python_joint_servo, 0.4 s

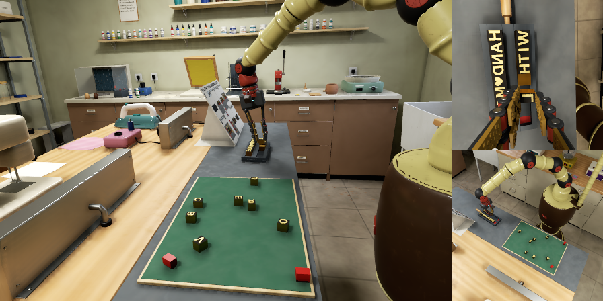R joints 23 38 24 64 -8 63 57, 634 -293 80, -20 -4 -98, -95 -24 21, 23. Torso joints 255. Base. Camera 246 772 400, 43 -84 -32, -89 -45 -4
arm.servo_j([0.404, 0.662, 0.427, 1.123, -0.132, 1.100, 0.994])
arm.gripper.move(0.023)
torso.move(0.255)
base.move(0.000, 0.000, 0.000)

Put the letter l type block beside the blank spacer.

arm.servo_j([0.403, 0.681, 0.436, 1.118, -0.133, 1.077, 0.999])
arm.gripper.move(0.018)
